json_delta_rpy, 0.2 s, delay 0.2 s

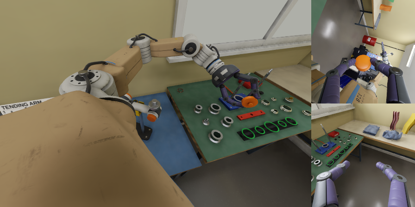R 529 -341 447, 85 15 -51, 17 -98 0, 66, tips 0 -42 146, 0 41 147. L 468 130 404, 8 -94 -34, 33 -30 90, 33, tips 0 25 146, 0 -25 146. Base. Head 60 47. Camera 59 69 663, 34 59 -73, 87 -50 0

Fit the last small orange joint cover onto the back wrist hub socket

{"left": {"position": {"x": -22.0, "y": 36.9, "z": -21.0}, "rotation": {"roll": 1.2, "pitch": 0.1, "yaw": 0.0}, "grip": 0.15}}
